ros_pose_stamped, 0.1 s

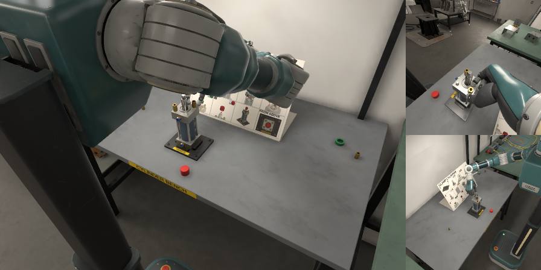R 434 87 193, -43 -10 -90, -23 97 0, 9, tips 15 29 125, 16 64 126, 6 43 74, -10 41 66, -21 39 59. Base. Camera -219 -387 771, 61 42 -67, 52 -85 -6
pose: {position: {x: 0.4343, y: 0.0874, z: 0.1926}, orientation: {x: 0.114, y: -0.968, z: 0.026, w: 0.224}}
gripper: {position: 0.0091}
thumb: {thumb_x: 0.0150, thumb_y: 0.0292, thumb_z: 0.1246}
index: {index_x: 0.0156, index_y: 0.0636, index_z: 0.1258}
middle: {middle_x: 0.0062, middle_y: 0.0431, middle_z: 0.0738}
ring: {ring_x: -0.0098, ring_y: 0.0407, ring_z: 0.0657}
little: {little_x: -0.0211, little_y: 0.0391, little_z: 0.0592}
base: {forward: 0.0000, left: 0.0000, turn_left: 0.000}

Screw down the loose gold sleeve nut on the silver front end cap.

pose: {position: {x: 0.4345, y: 0.0881, z: 0.1925}, orientation: {x: 0.109, y: -0.968, z: 0.028, w: 0.223}}
gripper: {position: 0.0057}
thumb: {thumb_x: 0.0150, thumb_y: 0.0322, thumb_z: 0.1246}
index: {index_x: 0.0156, index_y: 0.0596, index_z: 0.1258}
middle: {middle_x: 0.0061, middle_y: 0.0432, middle_z: 0.0740}
ring: {ring_x: -0.0099, ring_y: 0.0408, ring_z: 0.0657}
little: {little_x: -0.0208, little_y: 0.0390, little_z: 0.0592}
base: {forward: -0.0001, left: 0.0001, turn_left: 0.000}
